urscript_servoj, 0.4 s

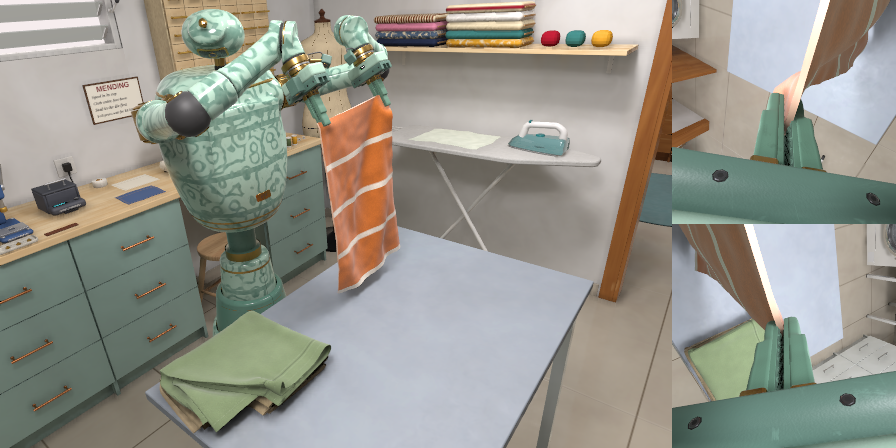R joints 103 21 -67 103 129 -140 39, 475 -71 1347, 50 0 -86, 86 0 50, 3. L joints 103 41 -67 111 128 -132 24, 477 183 1344, 50 1 -87, -87 0 -50, 3. Torso joints 457. Base. Camera 1183 -884 1598, -58 69 -43, 78 63 -5
servoj([1.8002, 0.3742, -1.1620, 1.7989, 2.2462, -2.4372, 0.6832]) # right
rq_move(249) # right
servoj([1.8030, 0.7125, -1.1656, 1.9350, 2.2363, -2.3117, 0.4262]) # left
rq_move(248) # left
set_torso([0.457])
set_base([0.000, 0.000, 0.0000])

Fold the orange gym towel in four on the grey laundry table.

servoj([1.9108, 0.4980, -1.2112, 2.0489, 2.4387, -2.3995, 0.8536]) # right
servoj([1.9499, 0.7325, -1.2539, 2.1319, 2.4104, -2.2851, 0.6488]) # left
rq_move(254) # left
set_torso([0.456])
